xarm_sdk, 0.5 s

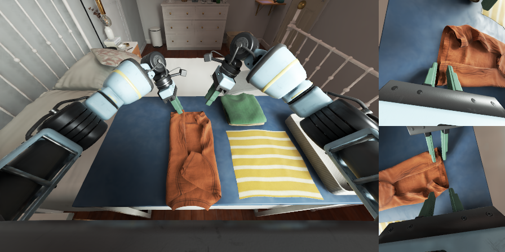R 624 -78 890, -8 43 -90, 100 -1 -10, 34. L 629 44 828, -22 -42 -88, -97 0 24, 24. Base. Head 0 52. Camera 213 0 1230, 62 0 -78, 0 -100 0
right.set_servo_cartesian([624.1, -78.5, 889.9, -173.7, -25.5, 86.6])
right.set_gripper_position(262)
left.set_servo_cartesian([628.9, 43.9, 828.1, 164.6, -24.0, -83.5])
left.set_gripper_position(184)
base.move(0.0, 0.0, 0.0)
head.move(0.0, 51.5)

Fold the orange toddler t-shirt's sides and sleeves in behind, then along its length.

right.set_servo_cartesian([621.9, -78.0, 887.2, -173.5, -25.0, 87.7])
left.set_servo_cartesian([651.4, 52.6, 838.2, 175.1, -24.7, -87.9])
base.move(0.1, 0.0, 0.0)
